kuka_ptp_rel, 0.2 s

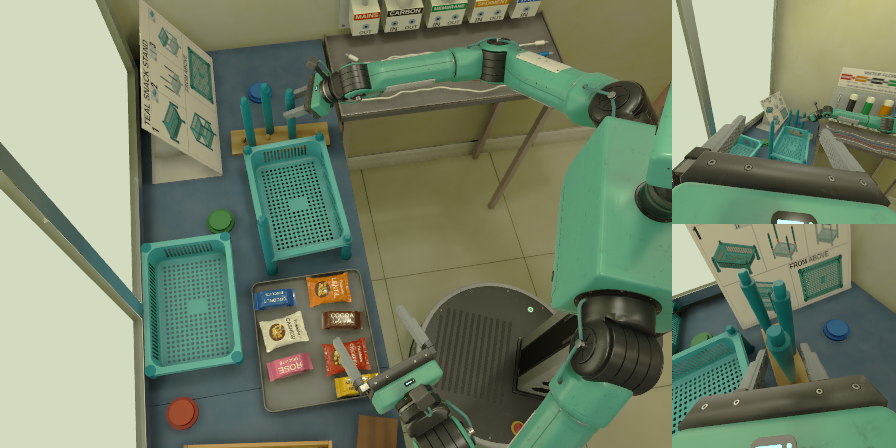R joints 48 43 -51 82 -144 45 30, 806 -326 158, 78 11 -61, 14 -99 0, 48. L joints 15 40 29 134 -86 70 -16, 477 313 501, 68 -73 -7, -73 -67 -8, 110. Torso joints 763. Base. Camera 498 582 1433, 8 -42 -90, -97 -24 3

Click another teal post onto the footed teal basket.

R: PTP_REL {A1 -0.06, A2 -0.52, A3 -0.12, A4 -0.98, A5 -0.14, A6 -0.60, A7 -0.27}
